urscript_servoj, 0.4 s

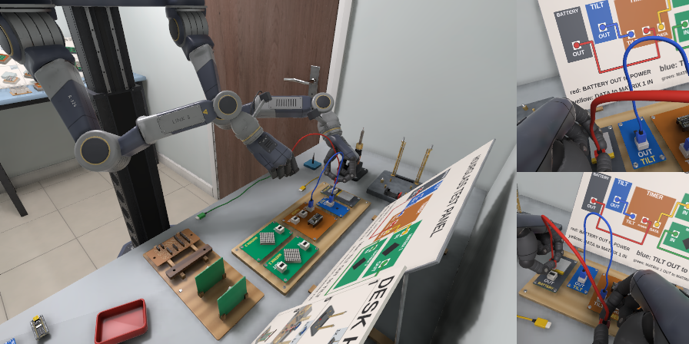R joints -9 45 -49 73 11 -66 67, 545 150 101, 0 39 -92, 100 0 0, 0, tips 18 36 106, 19 54 108, 6 45 63, -10 43 56, -22 42 51. L joints -6 44 52 62 10 -71 -31, 644 271 58, 10 -44 -89, -99 -8 -7, 0, tips 17 -35 106, 19 -54 108, 7 -45 63, -10 -42 56, -22 -42 51. Torso joints 604. Base. Camera 913 -362 491, -57 63 -53, 74 68 1
servoj([-0.1602, 0.7774, -0.8539, 1.2736, 0.1983, -1.1548, 1.1705]) # right
rq_move(255) # right
set_thumb([0.018, 0.036, 0.106]) # right
set_index([0.019, 0.054, 0.108]) # right
set_middle([0.006, 0.045, 0.063]) # right
set_ring([-0.010, 0.043, 0.056]) # right
set_little([-0.022, 0.042, 0.051]) # right
servoj([-0.1054, 0.7717, 0.9024, 1.0802, 0.1795, -1.2422, -0.5495]) # left
rq_move(255) # left
set_thumb([0.017, -0.035, 0.106]) # left
set_index([0.019, -0.054, 0.108]) # left
set_middle([0.007, -0.045, 0.063]) # left
set_ring([-0.010, -0.042, 0.056]) # left
set_little([-0.022, -0.042, 0.051]) # left
set_torso([0.604])
set_base([0.000, 0.000, 0.0000])

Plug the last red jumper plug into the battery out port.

servoj([-0.1621, 0.7806, -0.8530, 1.2696, 0.1997, -1.1541, 1.1696]) # right
rq_move(254) # right
set_thumb([0.020, 0.054, 0.094]) # right
set_index([0.023, 0.036, 0.095]) # right
set_middle([0.006, 0.044, 0.063]) # right
set_little([-0.021, 0.042, 0.050]) # right
servoj([-0.0639, 0.7764, 0.8924, 1.0122, 0.2054, -1.2468, -0.6233]) # left
rq_move(254) # left
set_thumb([0.020, -0.055, 0.094]) # left
set_index([0.023, -0.036, 0.094]) # left
set_little([-0.021, -0.041, 0.052]) # left
set_base([0.000, 0.000, 0.0002])
